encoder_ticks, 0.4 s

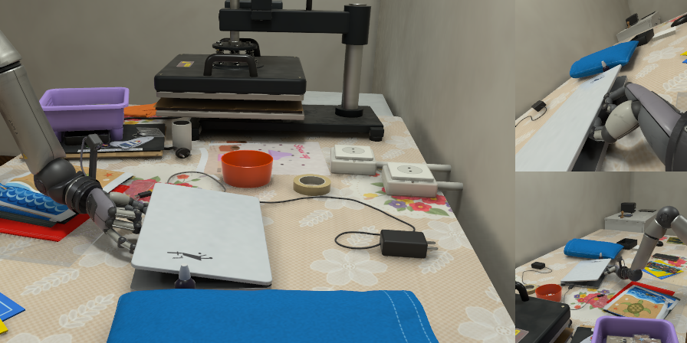R joints 148 41 -39 112 20 60 72, 382 -610 42, 82 -50 -26, -54 -84 -6, 0, tips 10 22 91, 17 32 57, 5 37 62, -10 111 92. Torso joints 577. Camera 5 -1340 430, 59 72 -35, 78 -63 2
3737,2511,1603,3321,2271,2731,2863,0,10,22,91,17,32,57,5,37,62,-10,111,92,577

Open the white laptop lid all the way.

3789,2528,1610,3321,2304,2718,2909,0,15,23,90,17,31,58,5,37,62,-22,101,97,577
